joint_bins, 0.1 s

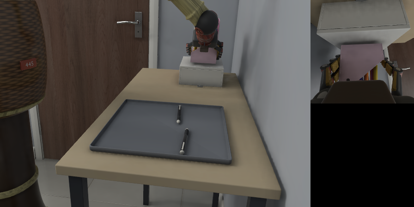R joints -31 57 56 19 -105 -57 -123, 593 599 122, -20 83 -52, -97 -23 1, 106. Torso joints 414. Base. Camera 893 -656 347, -36 87 -34, 92 39 2

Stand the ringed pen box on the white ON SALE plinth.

128 129 128 128 128 128 127 188 128 128 128 128
